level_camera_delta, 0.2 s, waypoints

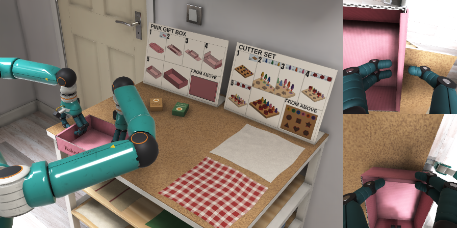R -154 823 1112, 0 100 1, -42 1 -91, 60, tips 0 -39 136, 12 38 139, -12 39 137. L -377 861 1253, -1 100 0, -83 0 55, 30, tips 0 24 130, 12 -23 130, -12 -23 131. Base. Camera 897, 0 53 85, 100 0 0

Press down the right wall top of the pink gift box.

R501516498498500500501t500500503i500500500m500499503 L501500501500500500501t500500500i500499500m500499500 B500500500
